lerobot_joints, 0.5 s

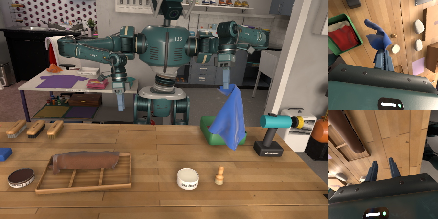R joints 89 57 -93 121 79 -78 -25, 429 -200 172, 21 8 -97, -98 0 -21, 31. L joints 110 42 -93 93 90 -92 -68, 536 220 328, 28 7 -96, 86 -47 22, 3. Torso joints 497. Base. Camera 1352 -60 604, -90 5 -43, 3 100 6
{"right_j1.pos": 89.4, "right_j2.pos": 57.0, "right_j3.pos": -92.7, "right_j4.pos": 120.9, "right_j5.pos": 79.0, "right_j6.pos": -77.8, "right_j7.pos": -25.3, "right_grip.pos": 28, "left_j1.pos": 109.7, "left_j2.pos": 42.4, "left_j3.pos": -93.0, "left_j4.pos": 93.0, "left_j5.pos": 89.7, "left_j6.pos": -92.2, "left_j7.pos": -67.6, "left_grip.pos": 2, "t1.pos": 496.8, "forward.pos": 0.0, "left.pos": 0.0, "turn_left.pos": 0.0}

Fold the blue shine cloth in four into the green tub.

{"right_j1.pos": 89.5, "right_j2.pos": 57.0, "right_j3.pos": -92.7, "right_j4.pos": 120.9, "right_j5.pos": 79.1, "right_j6.pos": -77.9, "right_j7.pos": -25.3, "right_grip.pos": 28, "left_j1.pos": 117.5, "left_j2.pos": 31.6, "left_j3.pos": -93.2, "left_j4.pos": 90.2, "left_j5.pos": 90.4, "left_j6.pos": -100.7, "left_j7.pos": -58.6, "left_grip.pos": 2, "t1.pos": 496.1, "forward.pos": 0.0, "left.pos": -0.2, "turn_left.pos": 0.0}
